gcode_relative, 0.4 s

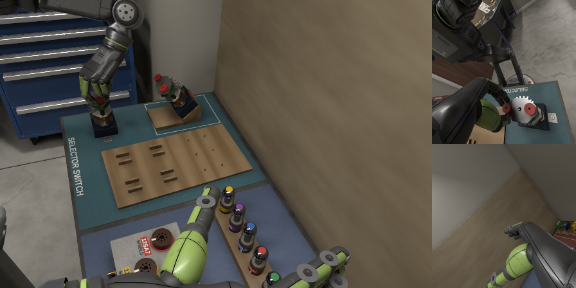R 448 -292 436, 82 55 -14, 57 -82 6, 96, tips 15 -12 123, 21 106 124, 4 106 125, -13 107 122, -28 104 102. L 364 359 128, -1 0 -100, 87 50 0, 19, tips 13 -30 124, 24 -63 125, 7 -64 125, -10 -43 56, -22 -42 51. Base. Camera 328 -418 684, 32 65 -69, 92 -37 9

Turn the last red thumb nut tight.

T1 G91 G1 X0.0 Y0.5 Z0.1
T2 G91 G1 X-0.1 Y0.1 Z0.7 A-0.1 B-0.4 C43.0 S26.8
T2 M100 (thumb) 0.8 2.4 0.1
T2 M100 (index) 0.1 -2.6 0.0
T2 M100 (middle) 0.0 -2.5 0.1
T2 M100 (ring) 0.1 1.8 4.2
T2 M100 (little) 0.3 1.2 3.8
